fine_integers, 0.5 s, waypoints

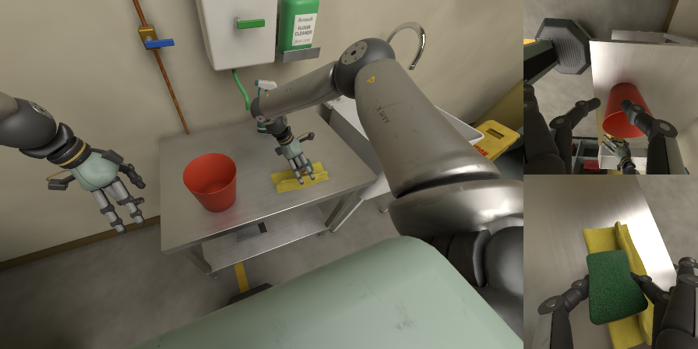R 547 -354 58, -21 -47 -86, -96 24 10, 44, tips 0 -32 145, 23 96 135, 0 30 147, -23 93 137. L 477 189 231, -1 -27 -96, 100 -2 0, 29, tips 0 24 145, 23 -103 129, 0 -23 147, -23 -102 130. Camera 127 -25 631, 58 -21 -79, -34 -94 0
54669,-35401,5835,16512,-20622,3365,4450,0,-3197,14477,2303,9610,13469,0,3023,14656,-2303,9329,13689,47736,18851,23105,21029,20568,-2890,2945,0,2430,14498,2303,-10262,12905,0,-2285,14686,-2303,-10218,12962

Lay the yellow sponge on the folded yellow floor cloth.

54833,-33918,3496,16518,-20618,3348,3276,0,-2956,14431,2303,9531,13523,0,2693,14663,-2303,9830,13284,47665,18925,23112,20954,20611,-2959,2883,0,2445,14494,2303,-10321,12888,0,-2262,14677,-2303,-10287,12926
